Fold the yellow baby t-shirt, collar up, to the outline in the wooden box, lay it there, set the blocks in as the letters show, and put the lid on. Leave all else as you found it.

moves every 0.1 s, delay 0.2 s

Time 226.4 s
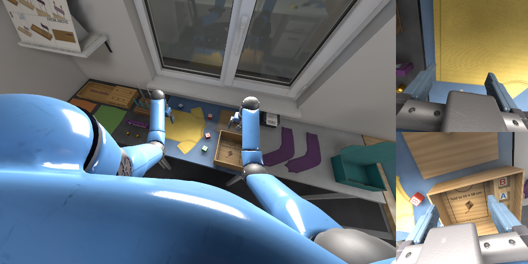C561 R563679352500600500594500467094e559638274 L445696381500600500594500467094e451642301

hold
L501500499
L502500499 B501501501
L504500499 B501502502
L506500498500501500500 B502504503
L508500497 B503505504
L509499497500501500500 B503505505
L511500497500501500500 B503506506
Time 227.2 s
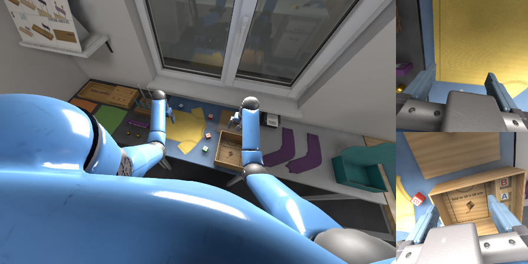C561 R563679353500600500594500467094e558638275 L446696381500600500594500467094e452642301

L513500496500502500500 B504507507
R500499499 L514500495 B505508508
L516500495500502500500 B506509509
L517500494 B506510509
L518500494500502499500 B506511510
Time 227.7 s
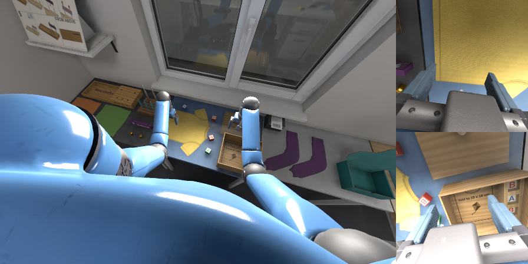C561 R563679353500600500594500467094e558638275 L454696378500600500593500464094e454644298

L519500493500502499500 B506512511
L520499492500502500500 B507512511
L521500491500503500500 B508512512
L523500491500503500500 B508513512
L524500491500502500500 B508514513
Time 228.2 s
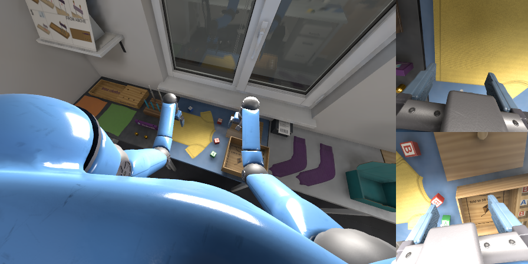C561 R563679352500600500594500467094e558638276 L465696374500600500592500460094e457645295

L523500490500502500500 B508514513
L523500490500503500500 B508514514
L524499490500503499500 B508514513
L524499489500503499500 B508514513
L524500488500503500500 B508514514
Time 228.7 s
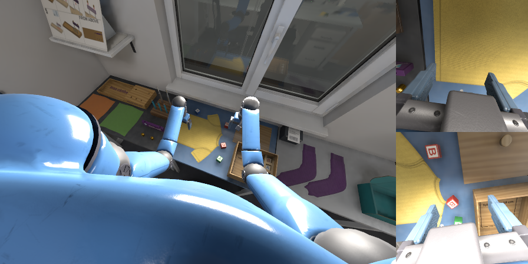C561 R563679352500600500594500467094e558638275 L478696369500600501590501456094e460646291

L524500488499502500500 B508515514
L523500488499502500500 B508515513
L522500489500503500500 B508514513
L522500489500503500500 B508513513
L522499488500503499500 B508513513
